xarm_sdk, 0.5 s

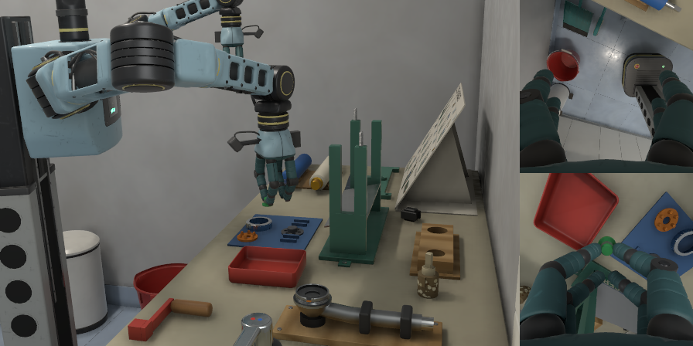R 458 -225 138, 1 1 -100, -27 96 1, 10, tips 19 -12 131, 19 14 131, -19 10 129, -19 -10 130. L 402 405 316, 0 0 -100, 0 -100 0, 112, tips 19 66 131, 19 -66 131, -19 -66 131, -19 66 131. Base. Camera 357 -1327 485, 6 96 -26, 100 -7 -4
right.set_servo_cartesian([457.7, -225.2, 137.6, 179.7, 0.7, -164.1])
right.set_gripper_position(77)
right.move_thumb(18.6, -12.2, 131.0)
right.move_index(18.6, 14.1, 131.0)
right.move_middle(-18.6, 9.8, 129.5)
right.move_ring(-18.6, -9.7, 129.6)
left.set_servo_cartesian([402.2, 405.2, 316.1, 179.8, 0.1, 0.0])
left.set_gripper_position(850)
left.move_thumb(18.6, 66.1, 131.0)
left.move_index(18.6, -66.1, 131.0)
left.move_middle(-18.6, -66.1, 131.0)
left.move_ring(-18.6, 66.1, 131.0)
base.move(0.0, 0.0, 0.0)

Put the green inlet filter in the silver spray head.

right.set_servo_cartesian([482.4, -394.8, 136.9, 180.0, 0.0, -164.1])
right.set_gripper_position(0)
right.move_thumb(18.6, -7.1, 129.9)
right.move_index(18.6, 5.5, 127.8)
right.move_middle(-18.6, 5.9, 127.7)
right.move_ring(-18.6, -5.8, 127.8)
left.set_servo_cartesian([402.3, 404.8, 316.3, 179.9, 0.0, 0.0])
base.move(-0.1, -0.1, 0.0)
